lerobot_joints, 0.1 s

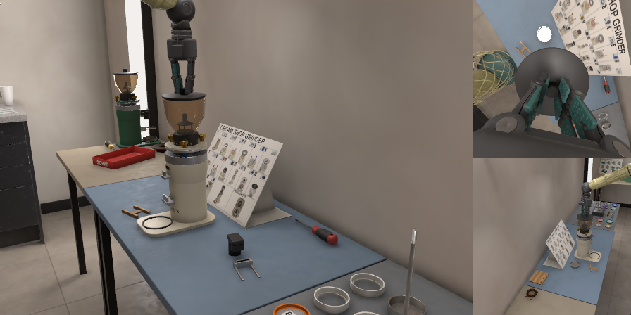R joints 162 9 -16 97 -3 -63 136, 690 -439 449, 0 1 -100, 46 -89 0, 20. Torso joints 606. Base. Camera -242 -1423 594, 74 62 -27, 64 -77 -1
{"j1.pos": 161.6, "j2.pos": 8.9, "j3.pos": -16.1, "j4.pos": 97.2, "j5.pos": -3.1, "j6.pos": -62.6, "j7.pos": 135.8, "grip.pos": 18, "t1.pos": 605.7, "forward.pos": 0.0, "left.pos": 0.0, "turn_left.pos": 0.0}

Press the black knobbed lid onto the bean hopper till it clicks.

{"j1.pos": 161.3, "j2.pos": 8.9, "j3.pos": -16.0, "j4.pos": 97.5, "j5.pos": -3.0, "j6.pos": -62.1, "j7.pos": 135.8, "grip.pos": 0, "t1.pos": 605.5, "forward.pos": 0.0, "left.pos": 0.0, "turn_left.pos": 0.0}
